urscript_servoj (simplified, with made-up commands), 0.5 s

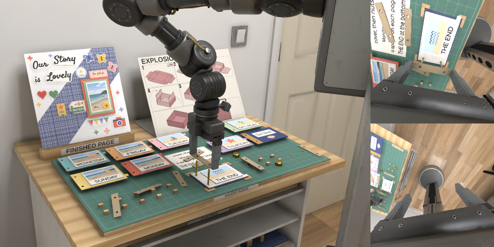R joints 158 7 -123 137 -27 33 -141, 304 -86 1318, 0 0 -100, 0 -100 0, 110. L joints 56 83 -112 132 -44 -37 -96, 193 440 931, 0 0 -100, -63 -77 0, 94. Torso joints 919. Base. Camera -842 189 1448, 89 27 -37, 30 -95 3
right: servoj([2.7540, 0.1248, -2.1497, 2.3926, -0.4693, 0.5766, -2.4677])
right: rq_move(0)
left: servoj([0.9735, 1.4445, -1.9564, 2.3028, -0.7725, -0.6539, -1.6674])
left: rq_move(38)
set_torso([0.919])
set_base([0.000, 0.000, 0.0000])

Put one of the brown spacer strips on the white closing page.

right: servoj([2.7536, 0.1242, -2.1504, 2.3918, -0.4698, 0.5767, -2.4687])
left: servoj([0.9563, 1.4390, -1.9623, 2.2836, -0.7388, -0.6534, -1.6934])
left: rq_move(52)
set_base([0.000, 0.000, 0.0001])
